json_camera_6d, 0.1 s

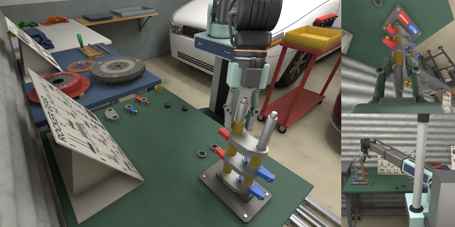R 156 21 437, -3 94 33, 99 7 -12, 34. Camera 1264, -2 -80 -60
{"arm": {"position": [0.156, 0.021, 0.437], "rotation": [0.134, -0.323, 0.937, 0.991, 0.070, -0.118], "gripper": 0.034}}

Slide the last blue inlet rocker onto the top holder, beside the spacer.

{"arm": {"position": [0.157, 0.009, 0.433], "rotation": [0.135, -0.323, 0.937, 0.991, 0.070, -0.118], "gripper": 0.034}}
